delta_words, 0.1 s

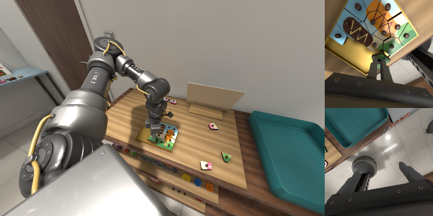R 565 247 -82, 0 100 0, 76 0 -65, 110. L -51 497 366, -12 99 -2, 18 0 -98, 10. Base. Head 41 39. Camera 568, 0 64 77, 100 0 0

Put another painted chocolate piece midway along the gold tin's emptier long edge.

R right 0 L down 5 close 2 B500500500
